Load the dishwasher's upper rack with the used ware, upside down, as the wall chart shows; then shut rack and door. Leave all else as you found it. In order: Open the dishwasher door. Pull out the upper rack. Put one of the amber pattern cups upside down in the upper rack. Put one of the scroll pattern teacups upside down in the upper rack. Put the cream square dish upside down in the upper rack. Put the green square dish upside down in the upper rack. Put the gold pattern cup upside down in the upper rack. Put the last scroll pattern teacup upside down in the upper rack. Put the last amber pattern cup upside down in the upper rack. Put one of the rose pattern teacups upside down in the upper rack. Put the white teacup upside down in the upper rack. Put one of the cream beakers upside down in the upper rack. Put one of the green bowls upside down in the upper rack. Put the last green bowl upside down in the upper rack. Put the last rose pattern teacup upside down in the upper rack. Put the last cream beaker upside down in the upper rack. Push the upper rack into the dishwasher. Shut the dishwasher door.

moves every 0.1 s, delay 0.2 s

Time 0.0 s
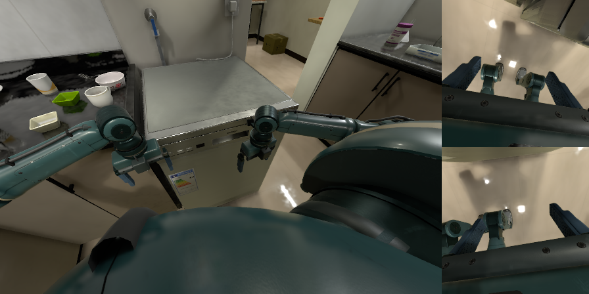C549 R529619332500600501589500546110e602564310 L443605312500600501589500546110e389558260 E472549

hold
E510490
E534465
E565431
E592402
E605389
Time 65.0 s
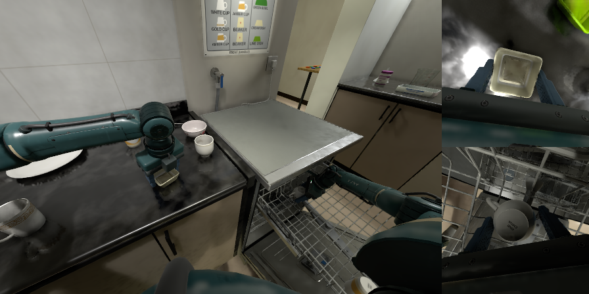C537 R597663366466592521552500585076e608577288 L454588330481597517567500575068e399534286 E486537

L500500500500500500494
R501498500 L500499500
R504490498 L500494500
R508480495 L500488500
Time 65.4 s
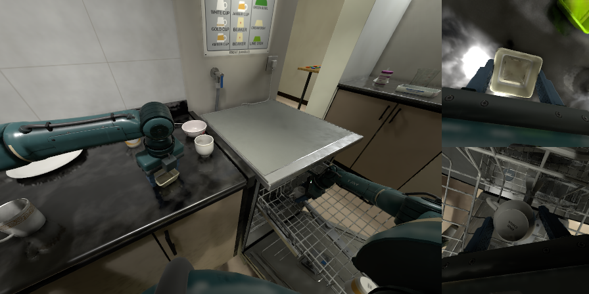C537 R597663366466592521552500585076e608577288 L454587330481597517567500575067e399534286 E486537

R513468491 L500482500e499487498
R515459487 L500478500501501499500
R514454479501500501500 L501475501503501496500
R510453472500499503515 L502474501504502492500
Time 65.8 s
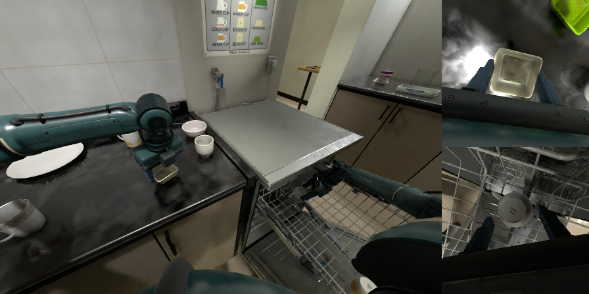C537 R601651362466592521552500585076e616568282 L454581330481597518567500574067e399530285 E486537

R504452470499497507500 L503475501504503490500
R499450470499495511500 L504477501504503489500
R494450470499494514500 L506479501505503488500
R490449471499493516500 L508479499505503488500
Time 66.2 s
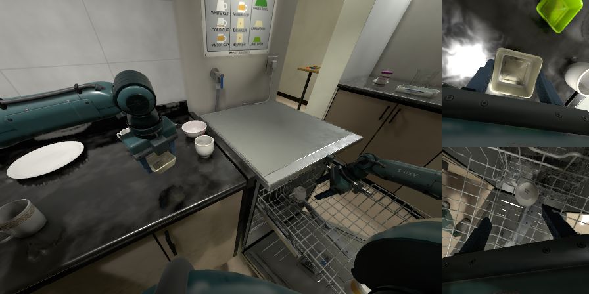C537 R604630350457588520549504587091e626548271 L456571330495597524569486571067e394529281 E486537

R486448472499493517500 L510480498505503489500
R483448472499493517500 L511481498505503489500
R479448474500493517500 L513482497505503488500
R476449476500493517500 L514482496505503488500
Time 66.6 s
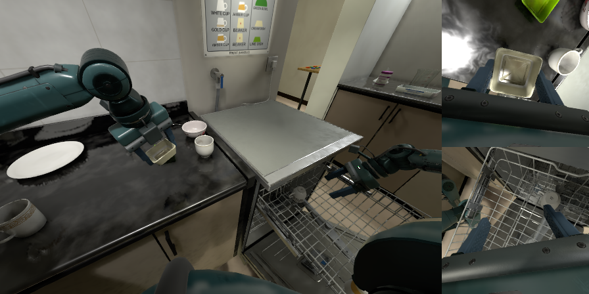C537 R598609337437576513538515591091e627529265 L460562330513594531568469566067e389529278 E486537

R473451477499493516500 L515482496505503489500
R470451479499493516500 L516483496505503489500
R466452481499493517500 L516483496505503489500e495501495
R464453483499493517500 L517484496505503488500e495501495
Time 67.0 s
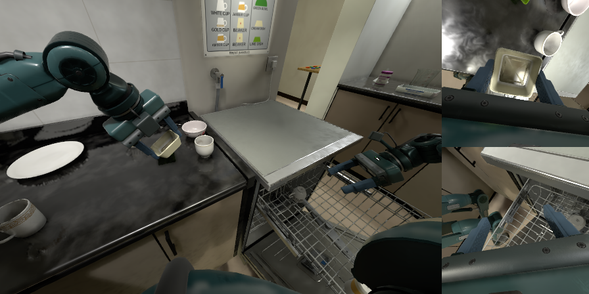C537 R587587327420560506524523594091e626518258 L466554328530588536564453561067e387530275 E486537

R461455485499493516500 L518484495505503488500
R459457487499493516500 L518484495505504489500
R456460490499493516500e502506497 L518485496505504489500
R455461492499493516500e504513501 L519486496505503488500
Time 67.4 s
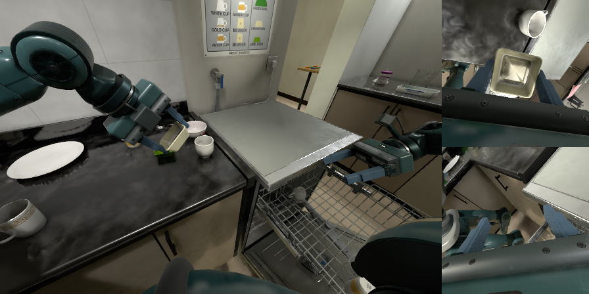C536 R571568320408540496508528596091e625515254 L473547326546579541558439554067e385532274 E486537

R453464495499494516500 L520486495505503488500
R451467498499494516500 L520486495505503489500
R449470500499493516500 L521487496505503489500
R449472503499493516500 L521488497505503488500
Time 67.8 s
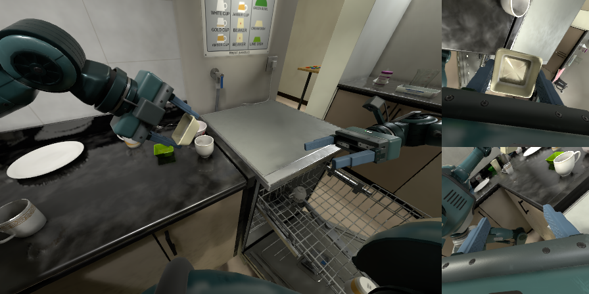C536 R550552318402518487492529595091e627522257 L482541324560567544549426546067e385534274 E486537

R449476506499494516500 L521490498505503488500
R448479509499495516500 L521490498505503489500
R447483512499495515500 L522492499504503490500
R449486513499496512500 L522495501504503491500
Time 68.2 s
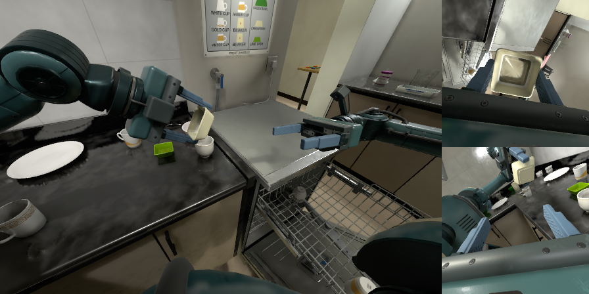C537 R528541320403495476476527593091e626543272 L491536322572552545537416538067e386538276 E486537

R456490513500498508500 L520499503503502493500
R467494511500499504500 L515502504502501496500
R482498507 L509502503
R493501504
